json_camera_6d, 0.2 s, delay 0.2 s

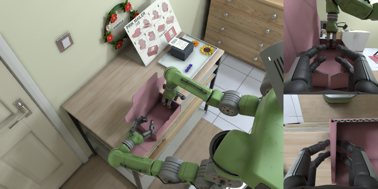R 166 45 1452, 5 56 83, -63 66 -41, 7, tips 18 -7 144, 18 15 144, -18 16 144, -18 -7 144. L 36 145 1323, 63 -64 44, 78 48 -40, 24, tips 19 20 147, 18 -20 146, -18 -20 147, -18 20 147. Base. Camera 1265, -8 -57 -82
{"right": {"position": [0.166, 0.045, 1.452], "rotation": [0.778, 0.500, -0.381, -0.626, 0.663, -0.410], "gripper": 0.007, "thumb": [0.018, -0.007, 0.144], "index": [0.018, 0.015, 0.144], "middle": [-0.018, 0.016, 0.144], "ring": [-0.018, -0.007, 0.144]}, "left": {"position": [0.036, 0.145, 1.323], "rotation": [-0.047, -0.598, -0.800, 0.778, 0.480, -0.404], "gripper": 0.024, "thumb": [0.019, 0.020, 0.147], "index": [0.018, -0.020, 0.146], "middle": [-0.018, -0.020, 0.147], "ring": [-0.018, 0.020, 0.147]}, "base": [0.000, 0.000, 0.000]}

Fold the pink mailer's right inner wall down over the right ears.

{"right": {"position": [0.164, 0.048, 1.453], "rotation": [0.779, 0.499, -0.380, -0.626, 0.664, -0.410], "gripper": 0.026, "thumb": [0.018, -0.023, 0.145], "index": [0.018, 0.027, 0.145], "middle": [-0.018, 0.027, 0.145], "ring": [-0.018, -0.022, 0.145]}, "left": {"position": [0.038, 0.148, 1.327], "rotation": [-0.056, -0.591, -0.804, 0.776, 0.481, -0.408], "gripper": 0.024, "thumb": [0.019, 0.020, 0.147], "index": [0.018, -0.020, 0.147], "middle": [-0.018, -0.021, 0.147], "ring": [-0.018, 0.020, 0.146]}, "base": [0.000, 0.000, 0.000]}
